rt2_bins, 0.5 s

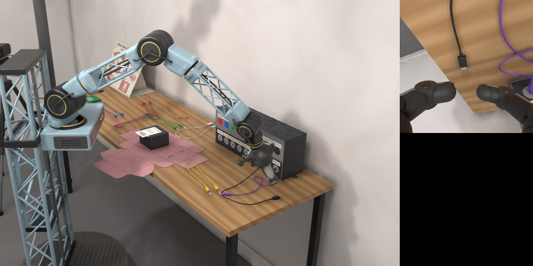R 918 -203 103, 35 13 -93, -21 98 5, 26, tips 0 -26 158, 30 123 159, 0 23 160, -30 125 157. Base. Camera 611 -1929 1112, 1 91 -42, 100 -1 0

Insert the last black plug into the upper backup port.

0 132 128 114 129 128 137 212 128 128 128 128 128 128 128 128 128 128 128 128 128 128 128
